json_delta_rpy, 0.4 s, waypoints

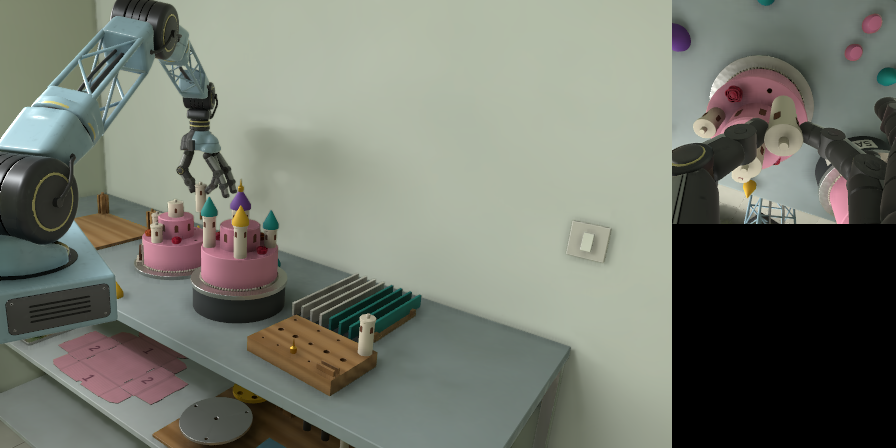R 612 644 238, 0 -1 -100, 69 -73 1, 26, tips 0 -26 176, 30 94 177, 0 23 178, -30 94 177. Base. Camera -15 -955 658, 56 78 -29, 82 -57 6

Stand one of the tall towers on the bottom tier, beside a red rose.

{"arm": {"position": {"x": -12.4, "y": 17.9, "z": -16.0}, "rotation": {"roll": 0.4, "pitch": -0.1, "yaw": 0.4}, "grip": 0.07, "thumb": {"thumb_x": 0.0, "thumb_y": 12.0, "thumb_z": -4.4}, "index": {"index_x": 0.0, "index_y": -0.1, "index_z": 0.1}, "middle": {"middle_x": 0.0, "middle_y": -17.0, "middle_z": -6.0}, "ring": {"ring_x": 0.0, "ring_y": -0.1, "ring_z": 0.1}}}
